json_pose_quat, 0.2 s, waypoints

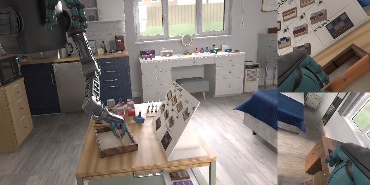R 598 -448 606, 0 0 -100, 100 0 0, 96, tips 15 -12 123, 21 106 124, 4 106 125, -13 107 122. L 448 10 44, 6 8 -99, -79 -61 -10, 3, tips 15 -37 125, 24 -55 126, 6 -54 126, -10 -43 56. Base. Camera 1032 -936 590, -42 87 -28, 91 41 -7
{"right": {"position": [0.598, -0.448, 0.606], "rotation": [0.001, -0.706, -0.708, 0.000], "gripper": 0.096, "thumb": [0.015, -0.012, 0.123], "index": [0.021, 0.106, 0.124], "middle": [0.004, 0.106, 0.125], "ring": [-0.013, 0.107, 0.122]}, "left": {"position": [0.448, 0.010, 0.044], "rotation": [0.051, -0.897, 0.439, -0.011], "gripper": 0.003, "thumb": [0.015, -0.037, 0.125], "index": [0.024, -0.055, 0.126], "middle": [0.006, -0.054, 0.126], "ring": [-0.010, -0.043, 0.056]}, "base": [0.000, 0.000, 0.000]}

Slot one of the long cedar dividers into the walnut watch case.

{"left": {"gripper": 0.012, "thumb": [0.015, -0.032, 0.125], "index": [0.024, -0.062, 0.126], "middle": [0.006, -0.061, 0.126], "ring": [-0.010, -0.042, 0.058]}}
